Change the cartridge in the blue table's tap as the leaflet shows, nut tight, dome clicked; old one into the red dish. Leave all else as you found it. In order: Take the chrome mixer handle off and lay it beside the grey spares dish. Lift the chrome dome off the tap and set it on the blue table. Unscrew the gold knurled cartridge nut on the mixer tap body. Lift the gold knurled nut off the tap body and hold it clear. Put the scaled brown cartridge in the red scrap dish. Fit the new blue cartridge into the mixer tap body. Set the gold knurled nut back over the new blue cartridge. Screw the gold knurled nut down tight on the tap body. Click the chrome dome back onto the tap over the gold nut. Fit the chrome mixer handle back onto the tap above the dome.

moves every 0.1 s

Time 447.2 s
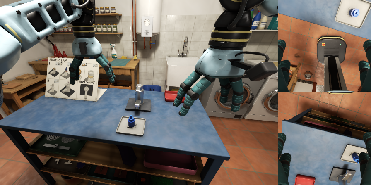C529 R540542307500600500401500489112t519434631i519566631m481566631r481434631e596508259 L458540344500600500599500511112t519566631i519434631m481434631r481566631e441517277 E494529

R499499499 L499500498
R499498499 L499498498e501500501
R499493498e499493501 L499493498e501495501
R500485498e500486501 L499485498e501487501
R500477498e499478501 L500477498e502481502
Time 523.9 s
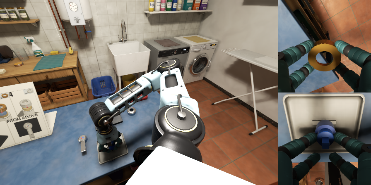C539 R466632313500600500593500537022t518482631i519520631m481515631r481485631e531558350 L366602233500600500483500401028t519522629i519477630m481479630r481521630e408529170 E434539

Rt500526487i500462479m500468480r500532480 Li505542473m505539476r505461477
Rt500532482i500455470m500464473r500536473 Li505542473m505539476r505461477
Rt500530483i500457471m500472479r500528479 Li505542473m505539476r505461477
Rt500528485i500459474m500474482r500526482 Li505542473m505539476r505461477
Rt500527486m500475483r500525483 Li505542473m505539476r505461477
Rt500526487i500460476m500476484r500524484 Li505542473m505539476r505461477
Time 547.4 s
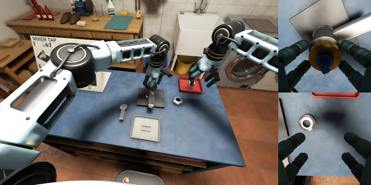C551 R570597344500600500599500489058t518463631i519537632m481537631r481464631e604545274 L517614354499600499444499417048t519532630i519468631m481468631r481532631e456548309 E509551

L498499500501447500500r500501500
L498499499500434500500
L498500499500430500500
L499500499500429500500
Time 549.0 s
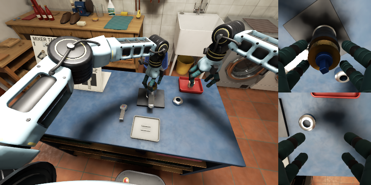C551 R570597344500600500599500489058t518463631i519537632m481537631r481464631e604545274 L517614354500600499554500584050t518533631i519467631m481467631r481533631e457544309 E509551

L499499499500429501500
L499499499500429501500
L499499499500429500500e505495498
L499499498500429500500
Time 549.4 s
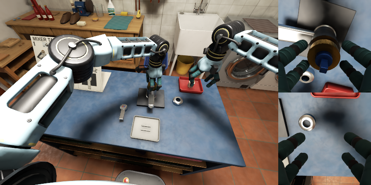C551 R570597344500600500599500489058t518463631i519537632m481537631r481464631e604545274 L517614355500600499474501597050t518533631i519467631m481467631r481533631e458543308 E509551

L498499499500429500500
L498499498500429500500
L499499499500439500500t500490500i500511500m500511500r500489500
L499500499500460500500t500488500i500512500m500512500r500488500
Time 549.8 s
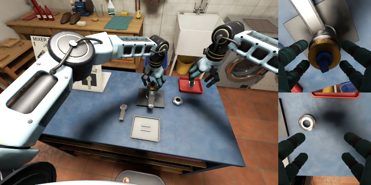C551 R570597344500600500599500489058t518463631i519537632m481537631r481464631e604545274 L517614354500600500412500548046t518531631i519469631m481469631r481531631e458541308 E509551

Lt500488500i500512500m500512500r500488500
Lt500498500i500504499m500504499r500496499
Lt500489496i500518494m500516494r500485495
Lt500480492i500531486m500529487r500473488
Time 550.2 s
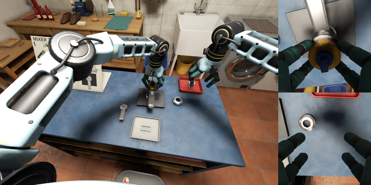C551 R570597344500600500599500489058t518463631i519537632m481537631r481464631e604545274 L517614355500600499405500532033t518525631i519476631m481477631r481523631e459541308 E509551

Lt500478491i500533484m500531485r500470486
hold
Lr500472487
hold
Lm500528487
hold
L498498498
L497498498
hold
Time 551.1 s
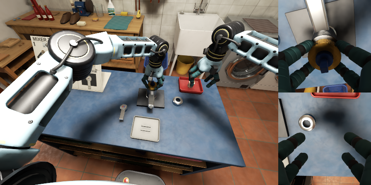C551 R570597343500600500599500489058t518463631i519537632m481537631r481464631e604545274 L517614354500600499406500533030t519523630i519477631m481479630r481521630e458541308 E509551

hold
R498499498 Lt500477490i500536481m500533483r500468484
Lt500474488i500540477m500536479r500465480
Lt500471486i500543473m500540475r500461476
L497498498500502500500
L497498498500520500500t499472487
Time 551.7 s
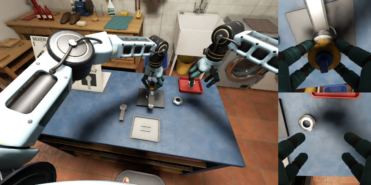C551 R570597343500600500599500489058t518463631i519537632m481537631r481464631e603545274 L517615354500600499406501534029t520522630i519477631m481479630r481520630e458540308 E509551

L498498498500543500500m500539476
L498498498500561500500
L498498498500569500500
L497498498501572500500
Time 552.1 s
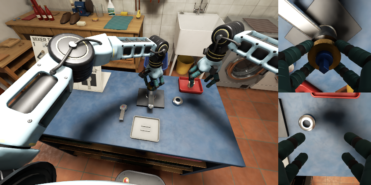C551 R570597343500600500599500489058t518463631i519537632m481537631r481464631e603545274 L517615354500600499447501585029t520522630i519477631m481479630r481520630e457542308 E509551

L497498498501572499500
L497498498500572499500
L497498498500572500500
L497498498500572500500
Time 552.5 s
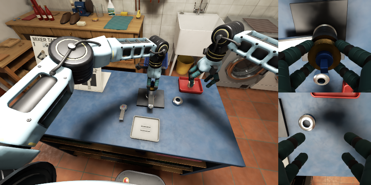C551 R570597343500600500599500489058t518463631i519537632m481537631r481464631e603545274 L517615354500600499528501596029t520522630i519477631m481479630r481520630e456544309 E509551

L496498498501572499500
L496498498500572499500
L496498499500572499500e500503500
L496498499500572499500e501502500
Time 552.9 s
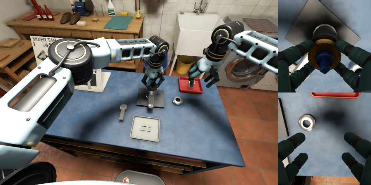C551 R570597343500600500599500489058t518463631i519537632m481537631r481464631e603545274 L517615354500600499590501544029t520522630i519477631m481480630r481520630e456545309 E509551

L496498499500572499500
L497498499500572499500
L497498499500571499500
L497498500500571499500i501543473m501539476r501462477
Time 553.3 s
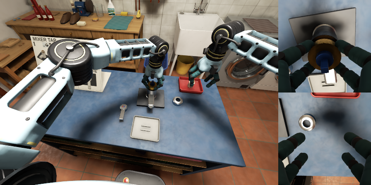C551 R570597343500600500599500489058t518463631i519537632m481537631r481464631e603545274 L517614354500600499593500464029t520523630i519477631m481480630r481520630e455546309 E509551

L497498500500572499500
L497498500500572500500i501543473m501539476r501462477
L497498500500572500500i501543473m501539476r501462477
L498498500500571500500i501543473m501539476r501462477
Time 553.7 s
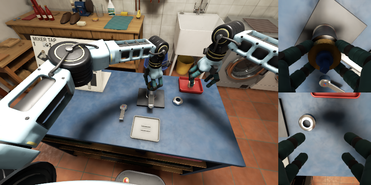C551 R570597343500600500599500489058t518463631i519537632m481537631r481464631e604545274 L516615354499600500535500406030t520523630i519477631m481480630r481520630e455547309 E509551

L498498499499571499500i501543473m501538477r501462477
L498498499499571499500i501543473m502538477r502462477
L498498499499569500500t499477490i501536480m501532483r501468483
L498497499500551500500t499491497i501515495m501513495r501487495
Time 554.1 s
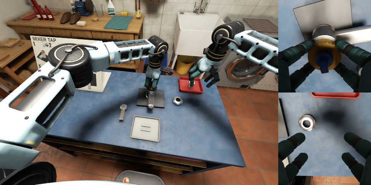C551 R570597343500600500599500489058t518463631i519537632m481537631r481464631e604545274 L516615354500600500456500410030t520523630i519476631m481480630r481520630e454549309 E509551

L498497498500529500500t500501500i500499500m500499500r500501500
L498496498t500503500i500497500m500497500r500503500
Lt500504500i500496500m500496500r500504500
Lt500509501i500493500m500491500r500510501
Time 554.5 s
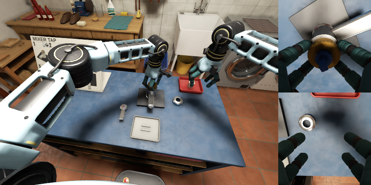C551 R570597343500600500599500489058t518463631i519537632m481537631r481464631e604545274 L516614354500600500442500418038t520526630i519472631m481475630r481523630e454549310 E509551

L499499499500497500500t499508501i500493500m500490500
L500500499500479500500t499504501i500495500m500493501
L500500500500457500500i500498500
L500500499500439500500e506496499
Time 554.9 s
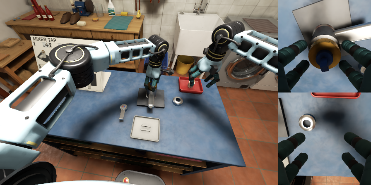C551 R570597343500600500599500489058t518463631i519537632m481537631r481464631e604545274 L517614354500600499460499409050t519533631i519466631m481467631r481532631e455549310 E509551

L499499499500431500500i500501500r500501500
L499499499500429501500m500501500
L498499498500429501500
L499499498500429501500t500501500
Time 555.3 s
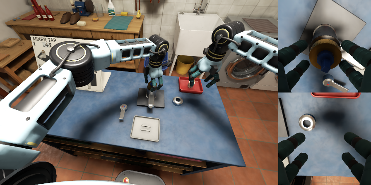C551 R570597343500600500599500489058t518463631i519537632m481537631r481464631e604545274 L517614354499600499548499412049t519532631i519467631m481467631r481533631e456547309 E509551

L498499499501429500500
L498499499501429500500
L498499499501429500500
L499500498500429500500
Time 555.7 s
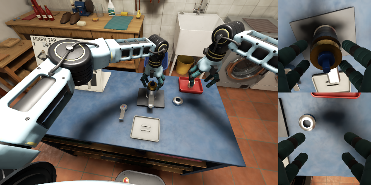C551 R570597343500600500599500489058t518463631i519537632m481537631r481464631e604545274 L517614355500600499597500476050t519533631i519467631m481467631r481533631e456546309 E509551

L499500498500429500500
L499500498500429501500
L499499499500429501500
L499499499500429501500e506496498
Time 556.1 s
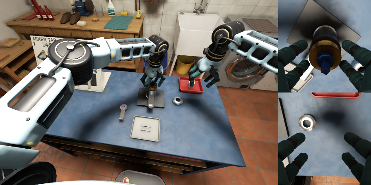C551 R570597343500600500599500489058t518463631i519537632m481537631r481464631e604545274 L517614354500600499583501556050t519533631i519467631m481467631r481533631e456545309 E509551

L499499499500429500500
L499499499500429500500
L498499498500429500500
L498499498500429501500
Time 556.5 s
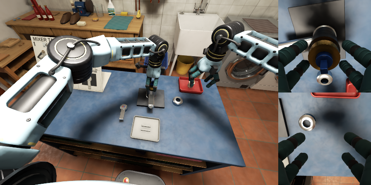C551 R570597343500600500599500489058t518463631i519537632m481537631r481464631e604545274 L517614354500600499515501599050t519533631i519467631m481467631r481533631e456544309 E509551

L498499499500429501500
L499499499500429501500
L499499499500431500500t500495500i500505500m500505500r500495500
L499500498500449500500t500488500i500512500m500512500r500488500
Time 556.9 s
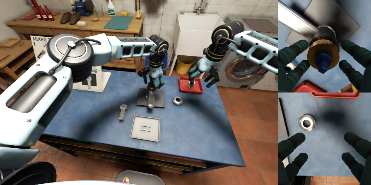C551 R570597343500600500599500489058t518463631i519537632m481537631r481464631e604545274 L517614354500600499438501579045t519531631i519469631m481469631r481531631e457542308 E509551

L499499498500471500500t500488500i500512500m500512500r500488500
Lt500496499i500504499m500504499r500496499
Lt500491497i500516495m500518494r500484495
Lt500480491i500533484m500535483r500467484
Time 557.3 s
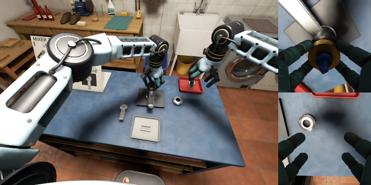C551 R570597343500600500599500489058t518463631i519537632m481537631r481464631e604545274 L517614354500600499426501567031t519523630i519475631m481475631r481524631e457542308 E509551

Lt500472486i500544474m500545473r500457474
Lm500543474
Lt499475488
Lm500541475
Li500541475
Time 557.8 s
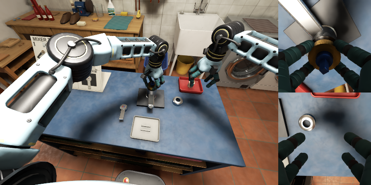C551 R570597343500600500599500489058t518463631i519537632m481537631r481464631e604545274 L517614354500600499426501568027t520520629i519477630m481478630r481521630e457542308 E509551

L498498499500511500500
L498498499500532500500
L498498499501553500500
L498498499501566500500e503503500
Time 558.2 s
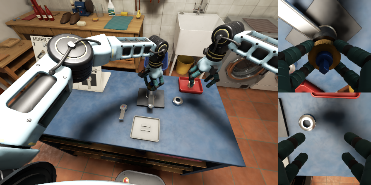C551 R570597343500600500599500489058t518463631i519537632m481537631r481464631e604545274 L517614354501600499441501581027t520520629i519477630m481478630r481521630e457543309 E509551

L498498499500570500500
L498498499500571500500
L499498499500571500500
L499498499501571499500
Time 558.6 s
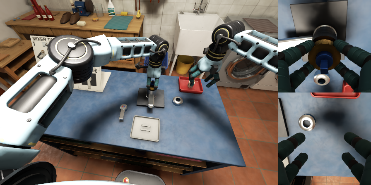C551 R570597343500600500599500489058t518463631i519537632m481537631r481464631e603545274 L517614354500600499528501596027t520520629i519477630m481478630r481521630e457544309 E509551

L499498499501571499500
L499498499501571499500
L499498499500571499500
L499498499500571499500
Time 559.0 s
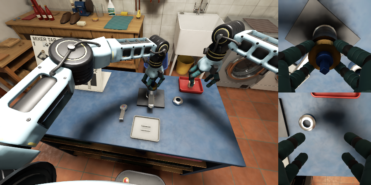C551 R570597343500600500599500489058t518463631i519537632m481537631r481464631e604545274 L517614354500600499590501544026t520520629i519478630m481478630r481521630e457545309 E509551

L499498498500571499500
L499498498500571499500
L498498498500571499500
L498498498500571499500
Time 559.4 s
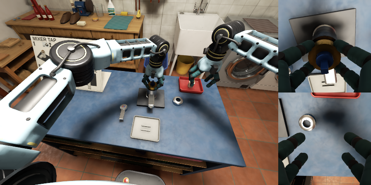C551 R570597343500600500599500489058t518463631i519537632m481537631r481464631e604545274 L517614354499600499596501473026t520520629i519478630m481479630r481521630e456547309 E509551

L498498498500571499500
L498498498500572499500e500501500
L498498498499572499500
L498498498499571499500
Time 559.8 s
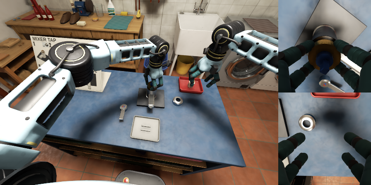C551 R570597343500600500599500489058t518463631i519537632m481537631r481464631e604545274 L517614354499600500535500406026t520520629i519478630m481479630r481521630e455547309 E509551

L498498498499571499500
L498498498499571499500i501541475m501540475r501459475
L498498498499561500500t499486495i501525489m501525489r501475489
L498498498500539500500t500499499i500503499m500502499r500498499
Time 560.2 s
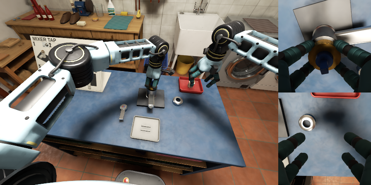C551 R570597343500600500599500489058t518463631i519537632m481537631r481464631e604545274 L517614354500600500457500410027t520521629i519477630m481478630r481522630e455548309 E509551

L498498498500519500500t500502500i500498500m500498500r500502500
Lt500504500i500497500m500497500r500503500
Lt499508500i500493500m500492500r500508500
Lt499510501i500492500m500490500r500509500
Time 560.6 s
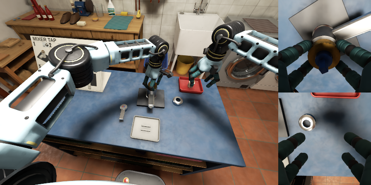C551 R570597343500600500599500489058t518463631i519537632m481537631r481464631e604545274 L517614354500600500442500418035t520524629i519473630m481475631r481525630e455548309 E509551

L498500499500490500500i500492500m500490500
L499500500500469500500i500497501m500496501r500504501
L499500500500450500500t499501501
L499499500500438500500
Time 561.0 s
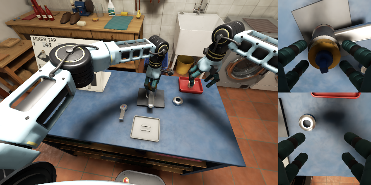C551 R570597343500600500599500489058t518463631i519537632m481537631r481464631e604545274 L517614354499600499467499406051t519533630i519466631m481466631r481533631e455549309 E509551

L499499499500435500500m500501500
L499499498500434500500
L499499498500434500500e503496499
L498499498501434500500
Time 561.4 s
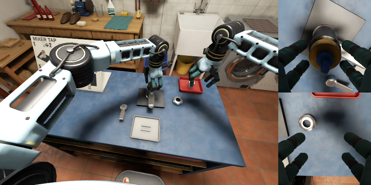C551 R570597343500600500599500489058t518463631i519537632m481537631r481464631e604545274 L517614354500600499542499409050t519533631i519467631m481467631r481533631e456548309 E509551

L498499499501434501500
L498499499500434501500
L499499499500434500500
L499499498500434500500
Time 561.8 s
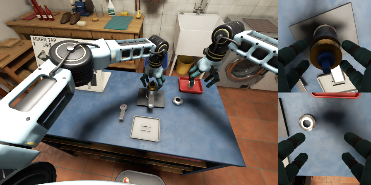C551 R570597343500600500599500489058t518463631i519537632m481537631r481464631e604545274 L517614354500600499593500464050t519533631i519467631m481467631r481533631e456547309 E509551

L499499499501434500500
L499500499500434501500
L499500499500434501500
L499499498500434500500
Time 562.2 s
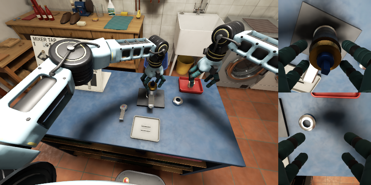C551 R570597343500600500599500489058t518463631i519537632m481537631r481464631e604545274 L517614354500600499592501539050t519533631i519467631m481467631r481533631e456546309 E509551

L499499498501434500500e503494499
L498499499500433500500
L498499499500433501500
L498499499500434501500
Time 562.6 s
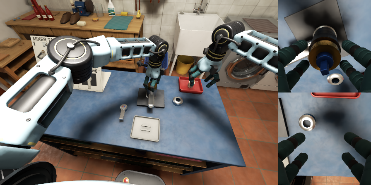C551 R570597343500600500599500489058t518463631i519537632m481537631r481464631e604545274 L517614354500600499547501588050t519533631i519467631m481467631r481533631e457544309 E509551

L499499499500434501500
L499499498500434500500
L499499498500434500500
L498500498500434500500
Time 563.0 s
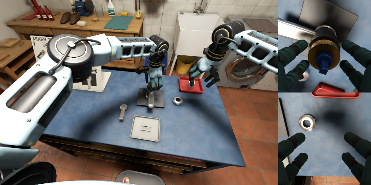C551 R570597343500600500599500489058t518463631i519537632m481537631r481464631e604545274 L517614354500600499462501593050t519533631i519467631m481467631r481533631e457542309 E509551

L498499499500434500500
L499499499500434500500
L499499499500434501500
L499499498500434501500
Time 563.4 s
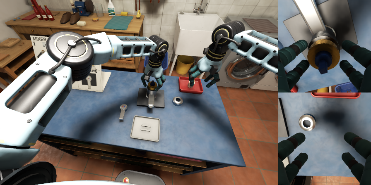C551 R570597343500600500599500489058t518463631i519537632m481537631r481464631e604545274 L517614354500600499408500540050t519533631i519467631m481467631r481533631e458541308 E509551

L499500498500443500500t500489500i500511500m500511500r500489500
L499499499500463500500t500488500i500512500m500512500r500488500
L498499499t500488500i500512500m500512500r500488500e503498498
L498499499500495500500t500494498i500510497m500510497r500489497
